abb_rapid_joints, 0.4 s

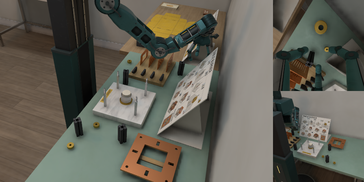R joints -24 41 87 42 -111 126, 503 266 129, 0 0 -100, 17 -99 0, 64, tips 0 -40 152, 35 20 153, -35 20 153. Torso joints 661. Base. Camera 523 -935 768, -23 75 -62, 94 33 5
MoveAbsJ [-24.2,41.5,87.3,41.8,-110.9,126.3], vmax, fine, tool0;
g_MoveTo 64.0;
Set_thumb [0.0,-40.2,152.4];
Set_index [35.1,20.2,152.9];
Set_middle [-34.8,20.1,152.8];
Set_torso [660.8];
Set_base [0.0,0.0,0.0];

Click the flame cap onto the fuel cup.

MoveAbsJ [-25.1,49.7,59.9,38.6,-95.7,114.1], vmax, fine, tool0;
Set_thumb [0.0,-39.8,152.4];
Set_index [35.0,20.6,152.8];
Set_middle [-35.5,20.1,152.8];
Set_base [0.1,0.0,0.0];
